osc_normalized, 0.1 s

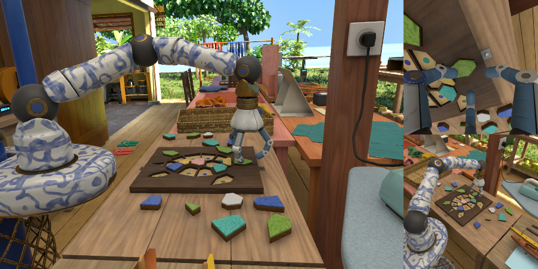R 626 71 43, -1 0 -100, 56 -83 -1, 54, tips 0 -34 135, 31 18 136, -30 17 135. Base. Camera 578 -705 348, -10 95 -28, 100 9 -4

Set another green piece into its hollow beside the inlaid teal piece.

[0.027, -0.158, 0.012, 0.000, 0.000, 0.151, 0.26, 0.000, 0.000, 0.000, 0.000, 0.000, 0.000, 0.000, 0.000, 0.000, 0.000, 0.000, 0.000]
